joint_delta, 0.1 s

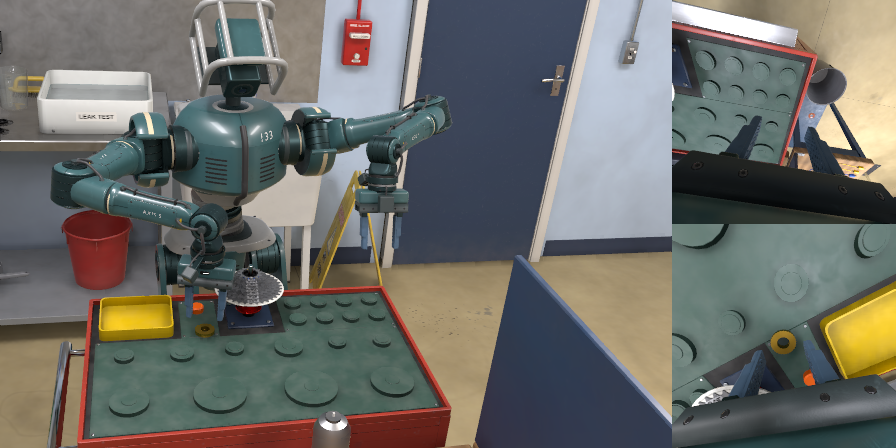R joints 98 38 -98 95 95 -87 -100, 489 -173 1018, 0 -2 -100, -40 -91 2, 54. L joints 128 52 -116 110 102 -77 44, 468 226 1126, 26 -4 -97, 18 98 1, 61. Torso joints 439. Base. Camera 1816 -495 1898, -82 37 -43, 37 92 9

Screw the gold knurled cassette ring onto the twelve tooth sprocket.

R493500498500494506501500 B500500500
